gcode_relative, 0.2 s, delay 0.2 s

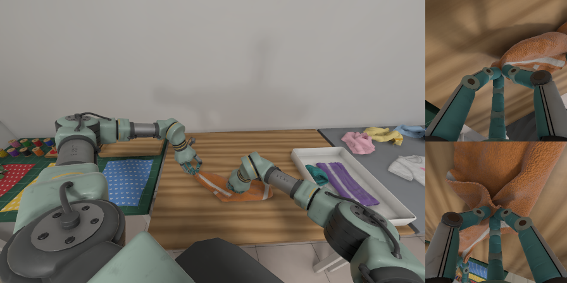R 487 239 819, 11 31 -94, -95 -23 -19, 5, tips 0 -19 147, 6 1 149, -6 1 149. L 431 431 851, 11 -23 -97, 69 -68 25, 4, tips 0 19 147, 4 2 148, -6 1 148. Base. Head 37 39. Camera 94 56 1438, 62 47 -63, 61 -80 0

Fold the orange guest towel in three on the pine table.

T1 G91 G1 X0.4 Y-0.2 Z0.0 A0.0 B0.0 C0.0 S9.6
T1 M100 (thumb) 0.0 14.9 -8.2
T1 M100 (index) -19.6 -12.3 -16.2
T1 M100 (middle) 19.9 -11.4 -16.0
T2 G91 G1 X0.0 Y0.0 Z0.0 A0.0 B0.0 C0.0 S19.2
